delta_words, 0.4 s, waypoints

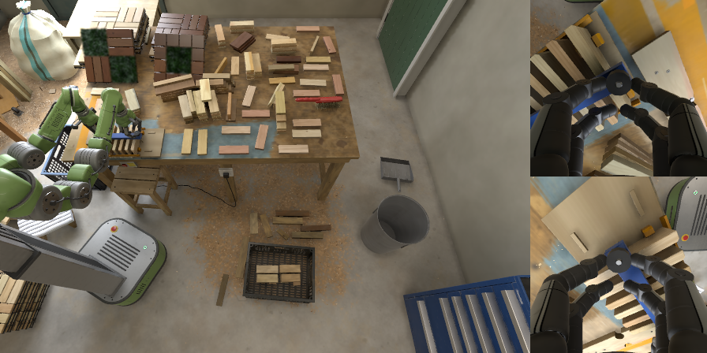R -667 1235 884, 0 100 -1, -49 0 -87, 25, tips 18 -20 147, 18 21 147, -18 14 145, -18 -15 145. L -848 1235 887, 0 100 0, -86 0 51, 25, tips 18 20 147, 18 -21 147, -18 -10 144, -18 10 144. Base. Camera 2091, 1 89 45, 100 -2 0

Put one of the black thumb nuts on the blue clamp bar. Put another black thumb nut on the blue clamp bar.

R right 14 away 10 cw 57 close 16t500506497i499489496m500496499r500504499 L right 9 near 15 cw 55 close 14t500494498i500508498m500498500r500501500 B500500500
